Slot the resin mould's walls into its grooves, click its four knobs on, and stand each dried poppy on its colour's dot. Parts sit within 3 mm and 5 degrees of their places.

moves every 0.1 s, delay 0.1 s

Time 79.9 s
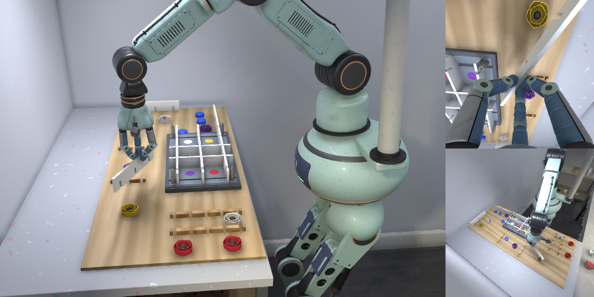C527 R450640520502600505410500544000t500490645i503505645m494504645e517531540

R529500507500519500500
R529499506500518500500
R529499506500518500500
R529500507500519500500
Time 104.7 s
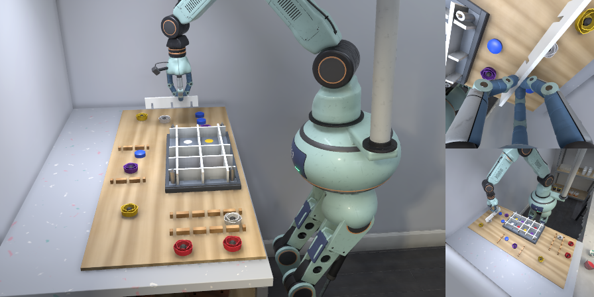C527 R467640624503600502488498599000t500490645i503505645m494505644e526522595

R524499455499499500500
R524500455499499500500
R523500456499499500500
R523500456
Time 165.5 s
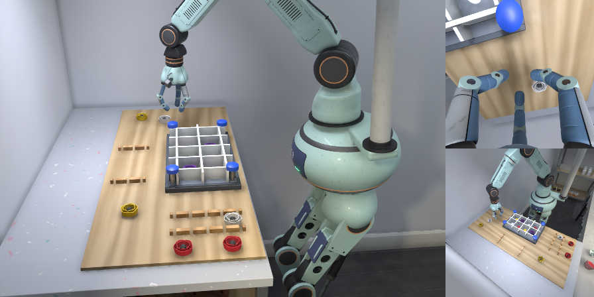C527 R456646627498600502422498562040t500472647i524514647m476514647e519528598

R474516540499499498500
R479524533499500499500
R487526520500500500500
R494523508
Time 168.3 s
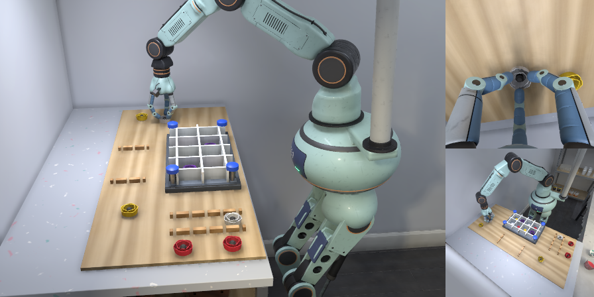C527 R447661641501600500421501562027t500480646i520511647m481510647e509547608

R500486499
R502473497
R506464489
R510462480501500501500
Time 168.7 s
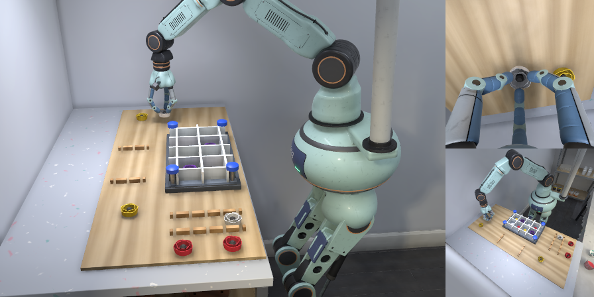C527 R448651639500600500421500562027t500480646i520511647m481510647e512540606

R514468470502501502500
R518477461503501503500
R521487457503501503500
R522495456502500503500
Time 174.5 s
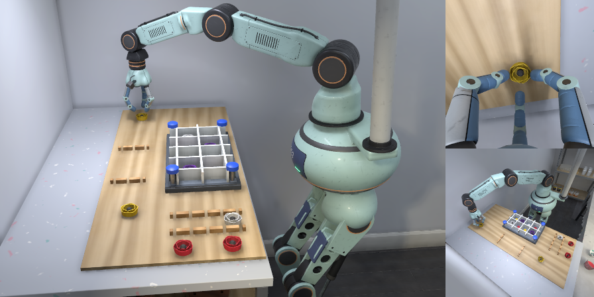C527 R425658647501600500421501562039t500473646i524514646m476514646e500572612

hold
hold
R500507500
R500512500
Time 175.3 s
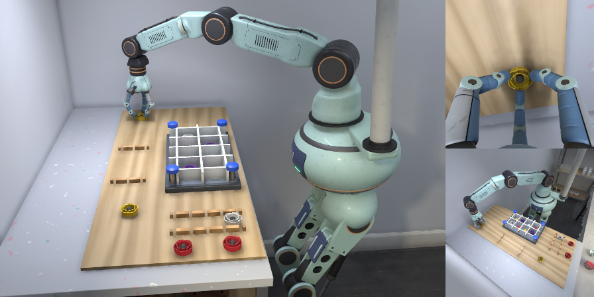C527 R424662647500600500421500562033t500476646i521512646m479512647e500573612

Rt500503499i495497498m505497498
Rt500503499
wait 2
R500500499
hold
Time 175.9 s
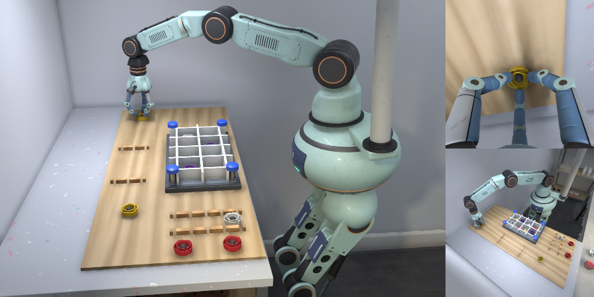C527 R424662647500600500421500562028t500478646i519511646m481511646e500573612

R500499500
R500496500
R501485499
R504474496
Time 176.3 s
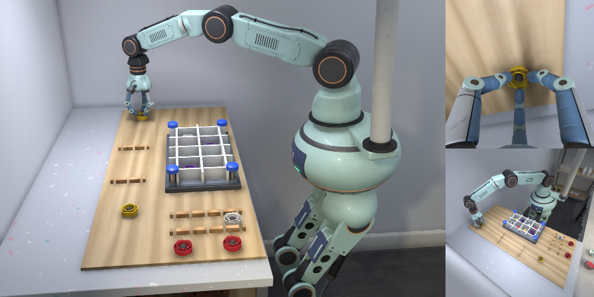C527 R425659647500600500421500562028t500478646i519511646m481510646e500570612

R513468489501500501500
R523468480
R531474472501500502500
R535485469502500502500
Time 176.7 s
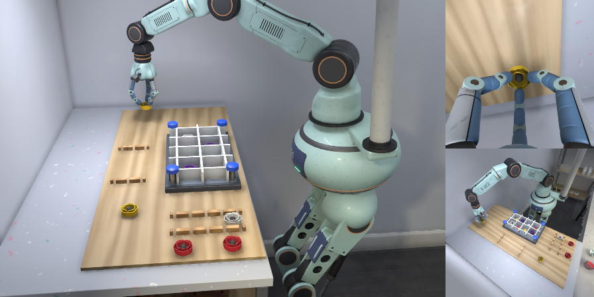C527 R433646639498600501421497562028t500478646i519511646m481510646e507548605

R538493467502501502500
R539499466502501501500
R539500466501500501500
R539500466501500501500
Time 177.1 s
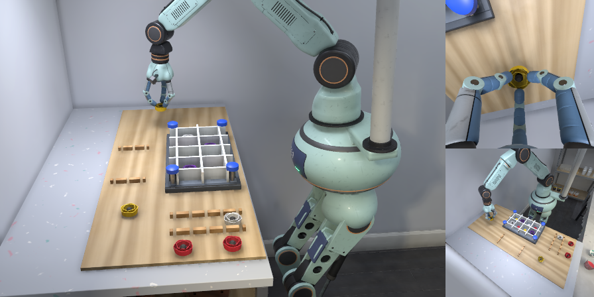C527 R452644623494600505422492562028t500478646i519511646m481510646e518529596

R539500466502501502500
R538501466502501502500
R538500466501500501500
R538500466501500501500
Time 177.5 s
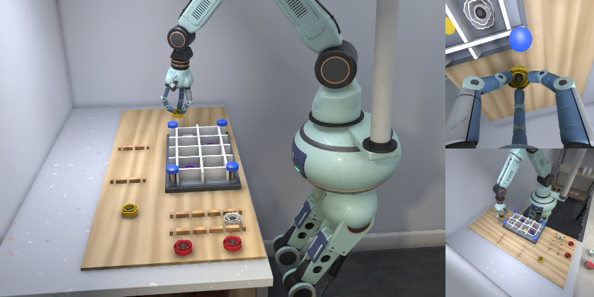C527 R466644610490599508423488562028t500478646i519511646m481510646e529518587

R539500466502501502500
R538501467502501502500
R536502468501500501500
R532503471501500501500
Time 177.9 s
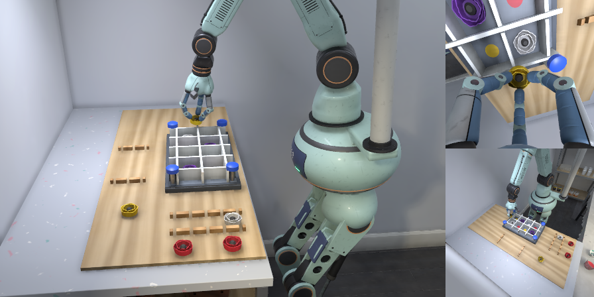C527 R483644595487599511424483563028t500478646i519511646m481510646e540510580

R524505479
R515507487500500501500
R506505494
hold
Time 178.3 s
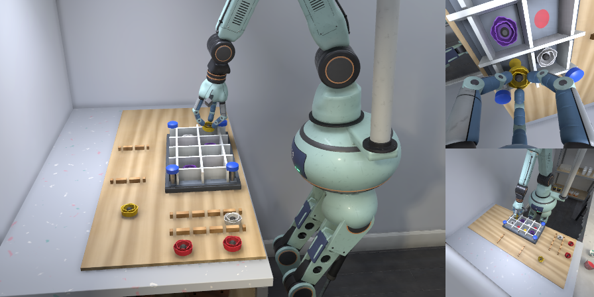C527 R490646589485598512424481562028t500478646i519511646m481510646e542509577

hold
hold
R499509501500500499500
R499517501
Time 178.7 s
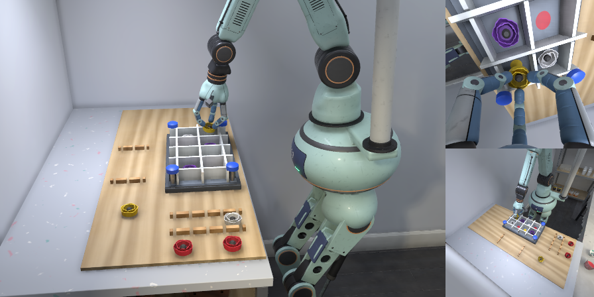C527 R490648589486598512424482562028t500478646i519511646m481510646e541510577

R498517501
R499513500
R501509500
R501505500
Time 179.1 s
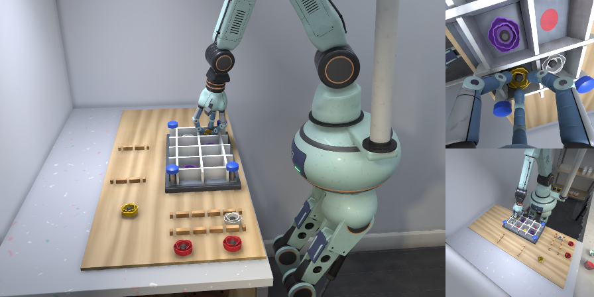C527 R490654589487598512424482562028t500478646i519511646m481510646e535513578

R500502500
hold
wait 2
Rt500501500i498499500m502499500
Rt500499500i500501500m500501500
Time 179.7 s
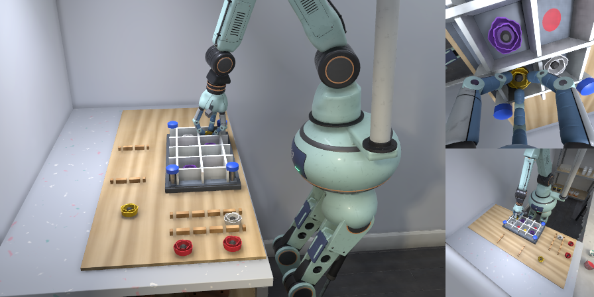C527 R490654589486598512424482562028t500478646i519511646m481510646e534513578

Rt500497501i502501501m498502501
Ri502502501
hold
Ri502501500m498501500
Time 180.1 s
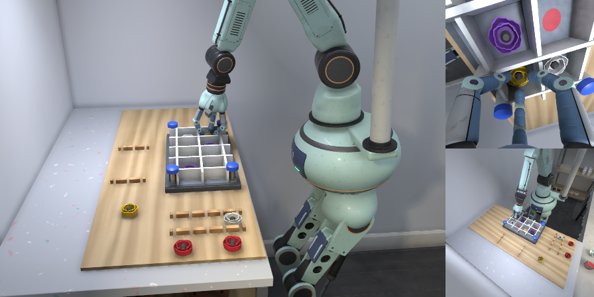C527 R490654589486598512424482562031t500476647i520512646m480512646e534513578

Ri502501500
R500493500t500497500i505502500m495503500
R500479500i505503501m494503501
R501473490500497499500i503501501m497502501
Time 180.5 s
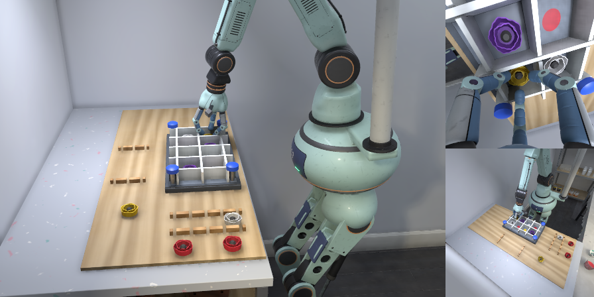C527 R490652589486598512424482562036t500474647i523513646m477513646e538511577

R504477473501492498500i501500500
R505485459501487497500i499500500m501499500
R505493453501485497500
R505498452500484497500i499500500
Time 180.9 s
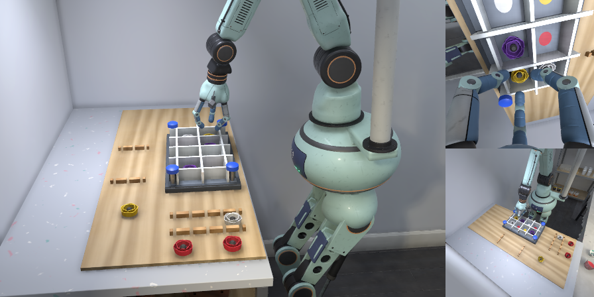C527 R491643576488599512415483551040t500473647i524514647m475514647e546507571

R506500452500484496500
R506501451500484496500
R506501451500484497500
R505500452499484497500
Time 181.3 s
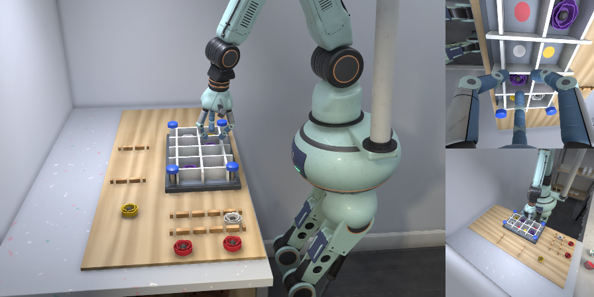C527 R494643553490599510404487526039t500473647i524514647m476514647e546508564

R506500452499484496500
R506501452499484497500
R506501452499484497500
R506501452499484497500
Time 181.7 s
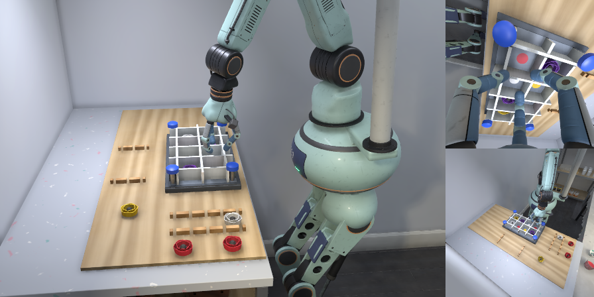C527 R497643535492599508401491505039t500473647i524514647m476514647e544510556

R505500452499484497500
R505500452499484497500
R506500452499484498500
R506501453499484498500
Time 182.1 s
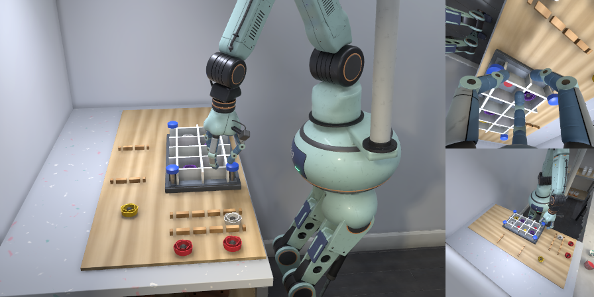C527 R499643513495600506402496481039t500473647i524514647m476514647e543513547

R506500453499484497500
R505500452499484497500
R505500452498484498500
R505501453498484498500
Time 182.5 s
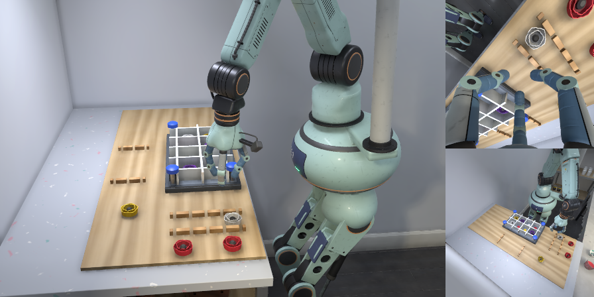C527 R502643492497600504409499458039t500473647i524514647m476514647e542519537

R506501453498484498500
R506503452498484498500
R506506452498485498500
R505515458499486499500
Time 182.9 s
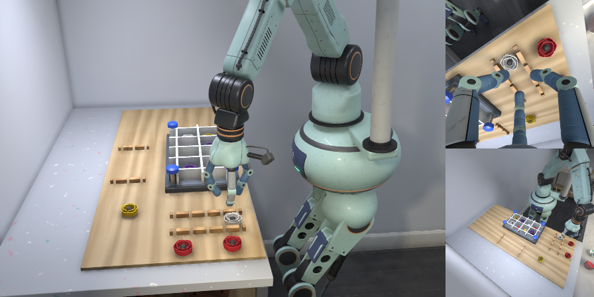C527 R504644471499600502422501437039t500473647i524514647m476514647e541526525

R504526468499489499500
R502531480498493500500
R501527492
R500517499
